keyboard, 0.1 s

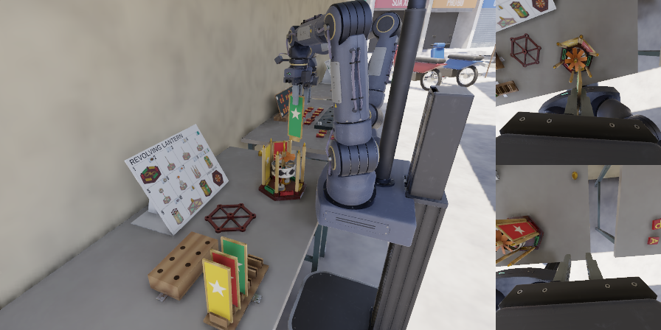R 274 312 1352, 0 100 1, 43 -1 90, 28. L 179 247 1070, 0 100 0, 71 0 70, 4. Base. Camera 1460, -1 43 90, 100 2 0

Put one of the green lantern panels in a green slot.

L> d10 f6 w18 e2 x4
